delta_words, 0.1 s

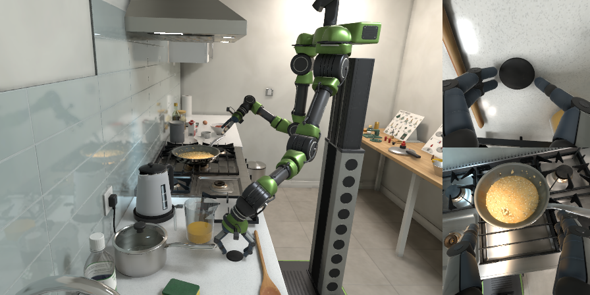R 29 450 1880, -67 75 4, 7 0 100, 126, tips 0 -75 146, 12 74 147, -12 74 147. L 68 672 946, 4 100 0, -100 4 8, 58, tips 0 38 136, 12 -37 137, -12 -37 138. Base. Camera 685, 1 29 96, 100 -3 0

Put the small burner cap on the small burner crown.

R right 0i500500500m500500500 L down 10 tipaway 0t500500500i500500500m500500500 B500500500
